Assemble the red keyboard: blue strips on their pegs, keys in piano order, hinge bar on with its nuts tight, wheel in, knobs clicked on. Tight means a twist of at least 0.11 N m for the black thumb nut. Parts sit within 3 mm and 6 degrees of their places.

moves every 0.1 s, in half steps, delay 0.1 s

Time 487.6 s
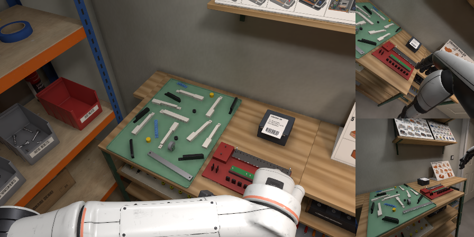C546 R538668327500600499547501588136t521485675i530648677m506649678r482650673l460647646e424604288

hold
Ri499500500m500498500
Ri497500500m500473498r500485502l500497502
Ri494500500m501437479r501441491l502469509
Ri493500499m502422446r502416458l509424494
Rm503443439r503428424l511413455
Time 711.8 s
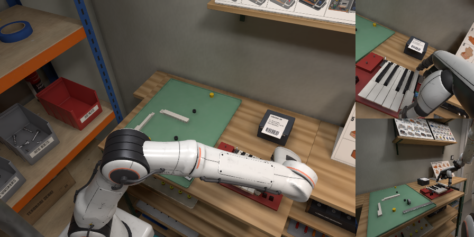C546 R561711379479596517554497584091t521493676i521647677m509564589r486561579l469559572e464615336

R499508496
R500506498
R500502500
R500500500
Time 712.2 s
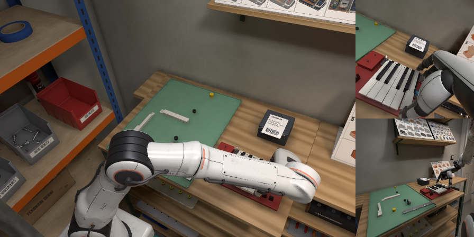C546 R561713378477596516553498585091t521493676i521647677m509564589r486561579l469559572e465616336

R498502500499498496500
R496502501495498491500
R492500501492500487500
R490500503490500485500
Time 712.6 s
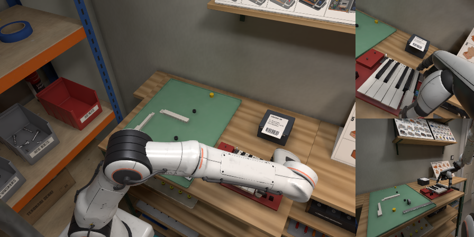C546 R561714378483598513552498585091t521493676i521647677m509564589r486561579l469559572e462615336

R491500505490500481500
R489500505487500477500
R488500503488500481500
R492502503492500487500
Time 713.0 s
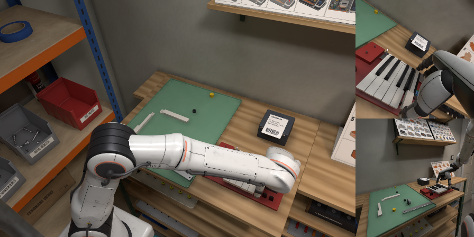C546 R560714378497600504552498585091t521493676i521647677m509564589r486561579l469559572e454611338

R496504502
R498508500500500498500
R498508500
R496508501500502500500
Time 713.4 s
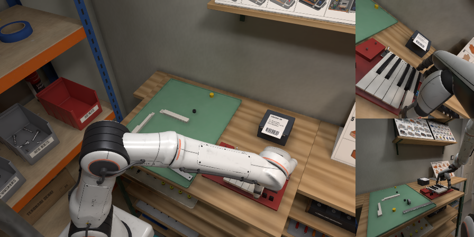C546 R560716379500600503552498585091t521493676i521647677m509564589r486561579l469559572e453610338

R496506501
R498504500
R500506500
R500508500
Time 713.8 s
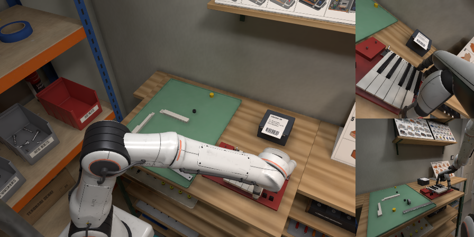C546 R560718379499600503553498585091t521493676i521647677m509564589r486561579l469559572e453610338

R498506498
hold
hold
R498498500t500508501
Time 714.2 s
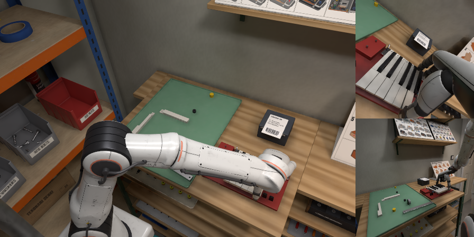C546 R560719379500600503553498585091t521493676i521647677m509564589r486561579l469559572e454611338

Rt500504500i500496501
R498496500t500499500i500501500
hold
R500494502t500498501i500501500
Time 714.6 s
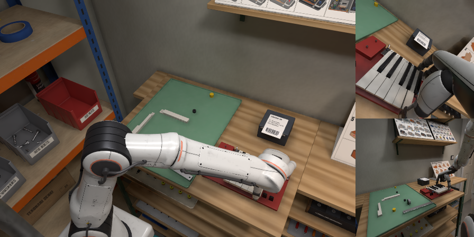C546 R560718379499600503553498585094t521491676i521649676m509564589r486561579l469559572e454611338

R501492504t500498500
R498476502t500496500m500500501r500500501l500500501
R498460500
R498454500t500495499m500498506r500499502l500499502
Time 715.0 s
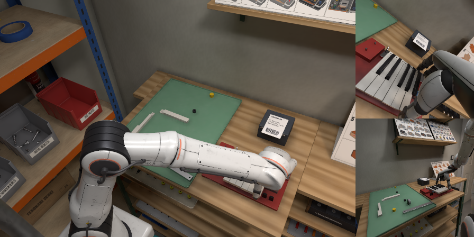C546 R560712379500600503553498585097t521487676i521647677m509564590r486561580l468559573e452610338

R498462500i500501500m500499508r500495505l502496505
R498478500m500500508r500497509l502496506
R498492500m500500509r500499506l501498507
Rm500499507r500500503l500500505
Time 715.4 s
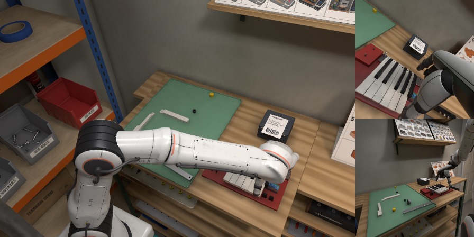C546 R560708379500600503553498585100t521484675i521648676m509562602r486557588l470555580e450609338

Rm500499505r500500503l500501504
R496496501m500500502l501500503
R487484508m500500501r500500503
R470474520r500500503l501500502
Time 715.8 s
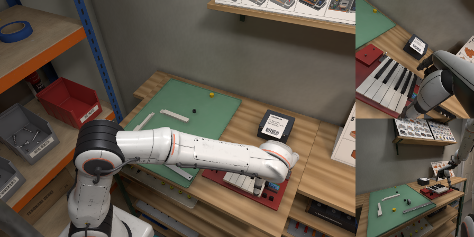C546 R559707380499600503553498585099t521484675i521648676m509562605r486557591l470556583e449609338

R446476537r500500503l500500501
R426484552
R415490559
R413494559
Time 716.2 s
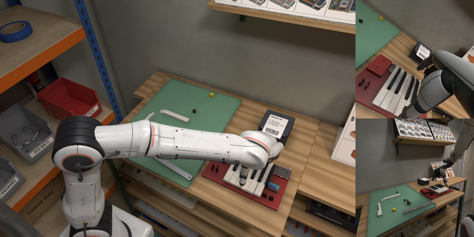C546 R545704390500600503553498585099t521484675i521648676m509562605r486557594l470556584e436605338

R413498561
R413498561
R415498559
R413498561
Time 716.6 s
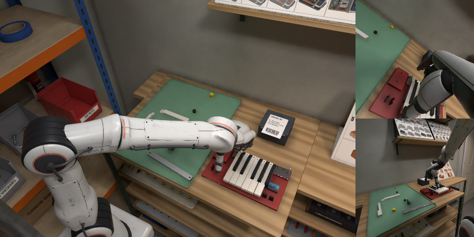C546 R526703404500600502553498585099t521484675i521648676m509562605r486557594l470556584e422604336

R413500561
R413500561
R413498559
R415498559500500500500
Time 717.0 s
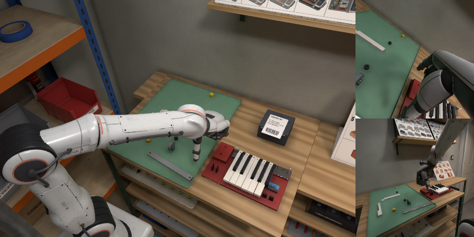C546 R504703419501600502553498585099t521484675i521648676m509562605r486557594l470556584e413604331

R415498559
R415498559502500502500
R415500559
R415500561
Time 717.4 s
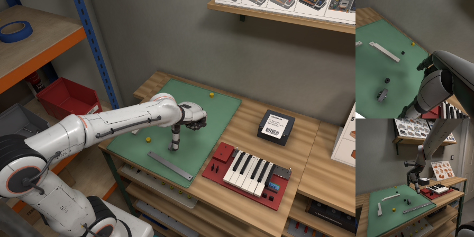C546 R488703431502600502553498585099t521484675i521648676m509562605r486557594l470556584e410605325

R415500561
R415498559
R415498559500500502500
R413500561
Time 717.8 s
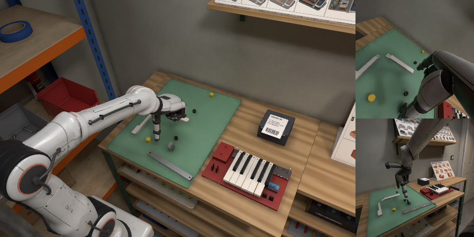C546 R469703444502600501553498585099t521484675i521648676m509562605r486557594l470556584e414604324

R413504561
R415508559
R418520557
R422534554
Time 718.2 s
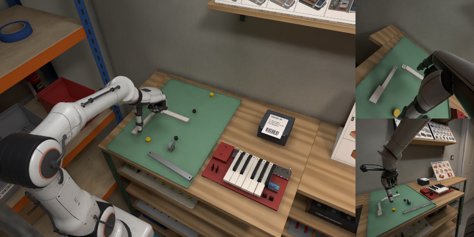C546 R450705458502600501553498585099t521484675i521648676m509562605r486557594l470556584e418604331

R441554542
R461568529
R483562512
R498544500
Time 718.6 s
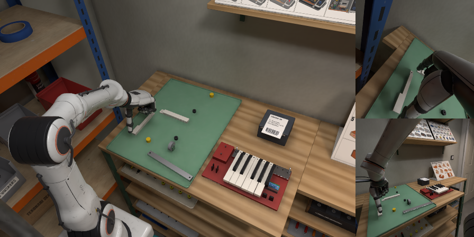C546 R440718465502600501553498585099t521484675i521648676m509562605r486557594l470556584e420604343

R504522498
hold
hold
hold
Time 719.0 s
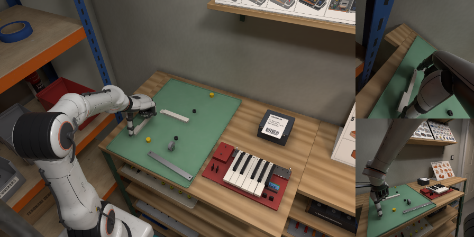C546 R440721465501600502553498585099t521484675i521648676m509562605r486557594l470556584e420604344

hold
hold
R503498496
R505498495
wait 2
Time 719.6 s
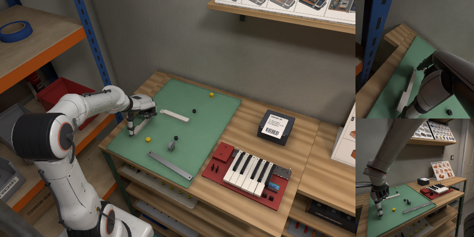C546 R441721464501600502553498585099t521484675i521648676m509562605r486557594l470556584e420604344

hold
R498502500
R496506501
R496510501
R496510499
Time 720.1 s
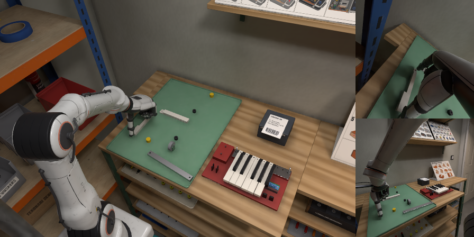C546 R440722465501600502553498585099t521484675i521648676m509562605r486557594l470556584e420604345

R498508498
R500508498
R502508498
R502506498
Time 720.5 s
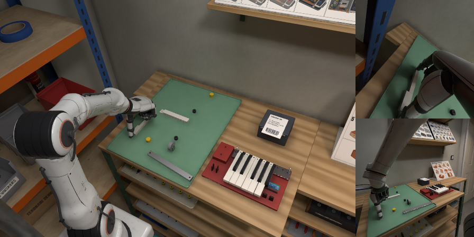C546 R440725465501600502553498585099t521484675i521648676m509562605r486557594l470556584e420604346

R502504498
R500504498498502500500
R500498498500500500500t500501500
R502498498i501499500
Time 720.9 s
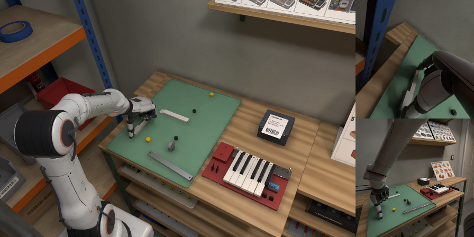C546 R440725465501600502553497585100t521484675i521649676m509562605r486557594l470556584e420604346

hold
hold
hold
hold
